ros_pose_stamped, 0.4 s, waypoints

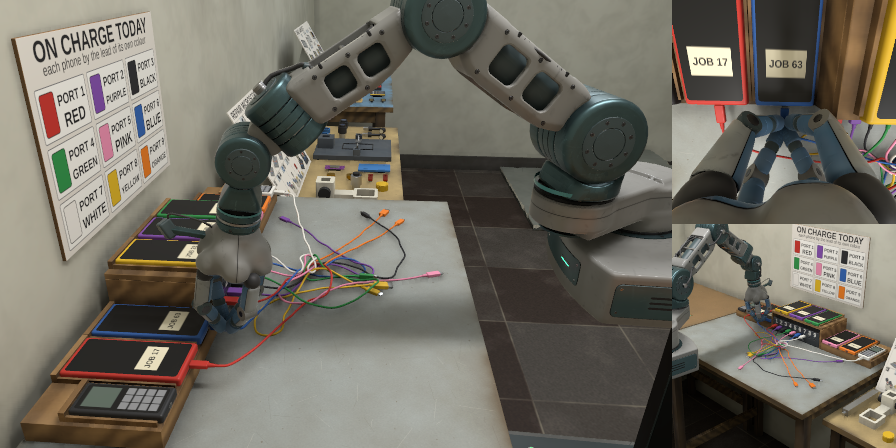R 671 199 54, 17 -3 -99, -65 -75 -9, 0, tips 0 -12 159, 14 0 158, 0 7 159, -9 0 159. Base. Camera 433 862 530, 11 -90 -42, -99 -12 0
pose: {position: {x: 0.6714, y: 0.1993, z: 0.0540}, orientation: {x: -0.933, y: 0.350, z: -0.084, w: 0.018}}
gripper: {position: 0.0004}
thumb: {thumb_x: 0.0000, thumb_y: -0.0123, thumb_z: 0.1587}
index: {index_x: 0.0143, index_y: 0.0000, index_z: 0.1581}
middle: {middle_x: 0.0000, middle_y: 0.0072, middle_z: 0.1587}
ring: {ring_x: -0.0092, ring_y: 0.0000, ring_z: 0.1593}
base: {forward: 0.0000, left: 0.0000, turn_left: 0.000}

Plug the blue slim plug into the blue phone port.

pose: {position: {x: 0.6771, y: 0.1990, z: 0.0525}, orientation: {x: -0.929, y: 0.349, z: -0.117, w: 0.030}}
gripper: {position: 0.0000}
thumb: {thumb_x: 0.0000, thumb_y: 0.0153, thumb_z: 0.1402}
index: {index_x: -0.0231, index_y: 0.0000, index_z: 0.1306}
middle: {middle_x: 0.0000, middle_y: -0.0303, middle_z: 0.1282}
ring: {ring_x: 0.0302, ring_y: 0.0000, ring_z: 0.1278}
base: {forward: 0.0001, left: 0.0000, turn_left: 0.000}
